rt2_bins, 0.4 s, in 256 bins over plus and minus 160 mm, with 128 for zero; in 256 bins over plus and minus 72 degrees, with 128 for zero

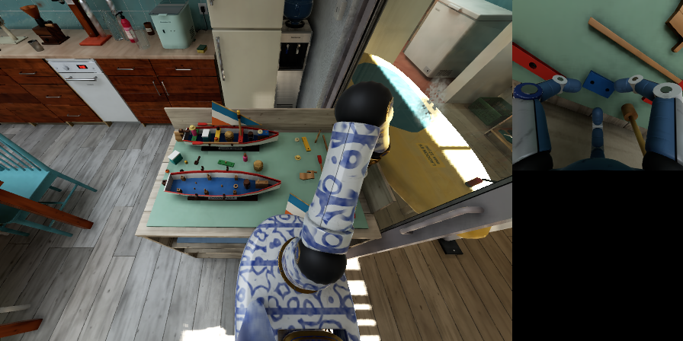R 397 -260 899, 0 1 -100, 100 -5 0, 53, tips 0 -34 136, 30 17 136, -29 17 136. Base. Head 0 57. Camera 10 151 1594, 55 0 -84, 0 -100 0

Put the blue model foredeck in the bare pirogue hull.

0 126 127 110 127 128 127 172 128 130 126 126 127 126 130 127 127 128 128 128 128 128
